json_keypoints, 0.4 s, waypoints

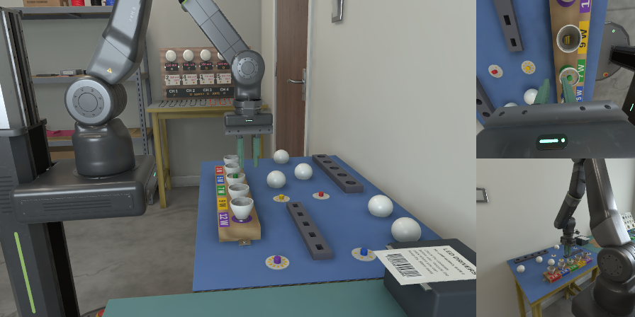R 422 -100 898, 0 0 -100, -100 1 0, 24. Base. Camera 316 -899 1148, 10 95 -29, 99 -11 -2
{"arm": {"points": [422.2, -100.0, 1018.4, 443.7, -100.1, 898.3, 399.8, -99.6, 898.4]}, "base": [0.0, 0.0, 0.000]}

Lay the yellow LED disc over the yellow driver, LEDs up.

{"arm": {"points": [499.6, -112.0, 982.6, 521.1, -112.2, 862.5, 477.2, -111.7, 862.7]}, "base": [0.0, 0.1, 0.000]}
